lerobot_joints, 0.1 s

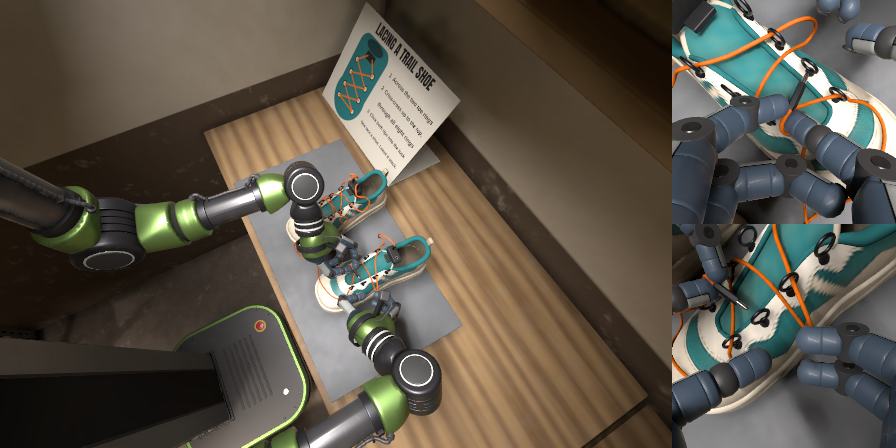R joints -1 1 87 58 -101 29, 492 -44 100, 37 57 -73, 78 -62 -9, 14, tips 0 -16 129, 12 16 131, -12 15 131. L joints -7 -2 95 44 -100 25, 485 35 107, 43 -46 -78, -86 -48 -18, 0, tips 0 9 145, 12 -6 145, -12 22 98. Torso joints 743. Base. Camera 361 -136 800, 19 37 -91, 89 -45 0
{"right_j1.pos": -0.8, "right_j2.pos": 0.7, "right_j3.pos": 86.7, "right_j4.pos": 58.5, "right_j5.pos": -100.6, "right_j6.pos": 29.0, "right_grip.pos": 11, "right_thumb_x.pos": 0.0, "right_thumb_y.pos": -16.0, "right_thumb_z.pos": 129.3, "right_index_x.pos": 11.5, "right_index_y.pos": 15.6, "right_index_z.pos": 130.8, "right_middle_x.pos": -11.5, "right_middle_y.pos": 15.1, "right_middle_z.pos": 130.6, "left_j1.pos": -7.4, "left_j2.pos": -1.6, "left_j3.pos": 95.3, "left_j4.pos": 44.5, "left_j5.pos": -100.3, "left_j6.pos": 25.2, "left_grip.pos": 0, "left_thumb_x.pos": 0.0, "left_thumb_y.pos": 8.6, "left_thumb_z.pos": 144.9, "left_index_x.pos": 11.5, "left_index_y.pos": -5.6, "left_index_z.pos": 145.0, "left_middle_x.pos": -11.5, "left_middle_y.pos": 21.7, "left_middle_z.pos": 97.8, "t1.pos": 743.1, "forward.pos": 0.0, "left.pos": 0.0, "turn_left.pos": 0.0}

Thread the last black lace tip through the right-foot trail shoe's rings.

{"right_j1.pos": 1.3, "right_j2.pos": 4.1, "right_j3.pos": 79.1, "right_j4.pos": 64.0, "right_j5.pos": -104.9, "right_j6.pos": 26.3, "right_grip.pos": 12, "right_thumb_x.pos": 0.0, "right_thumb_y.pos": -16.2, "right_thumb_z.pos": 129.8, "right_index_x.pos": 11.5, "right_index_y.pos": 16.5, "right_index_z.pos": 131.2, "right_middle_x.pos": -11.5, "right_middle_y.pos": 15.1, "right_middle_z.pos": 130.6, "left_j1.pos": -8.7, "left_j2.pos": -1.7, "left_j3.pos": 96.5, "left_j4.pos": 40.4, "left_j5.pos": -100.2, "left_j6.pos": 24.5, "left_grip.pos": 0, "left_thumb_x.pos": 0.0, "left_thumb_y.pos": 7.6, "left_thumb_z.pos": 144.4, "left_index_x.pos": 11.5, "left_index_y.pos": -4.6, "left_index_z.pos": 144.9, "left_middle_x.pos": -11.5, "left_middle_y.pos": 21.3, "left_middle_z.pos": 98.1, "t1.pos": 743.1, "forward.pos": 0.0, "left.pos": -0.1, "turn_left.pos": 0.0}
